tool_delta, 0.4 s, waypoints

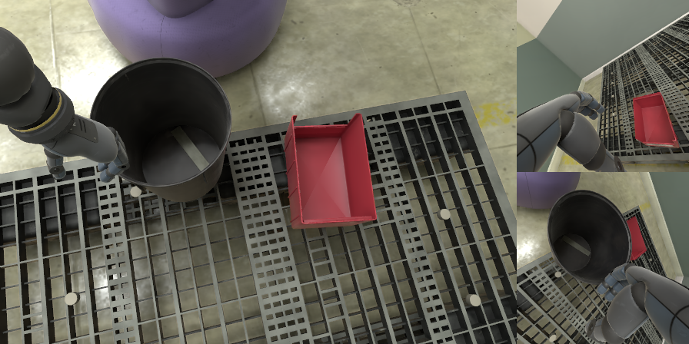R -208 495 128, -38 82 -43, 86 49 17, 42, tips 16 11 105, 26 69 106, 7 69 106. L 186 347 376, 0 100 0, -64 0 77, 83, tips 17 11 104, 26 -92 107, 7 -92 107. Camera 960, 7 96 25, 100 -7 0

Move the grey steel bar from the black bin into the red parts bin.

R522499502503510499500t500500500i500500500m500500500 L500500500
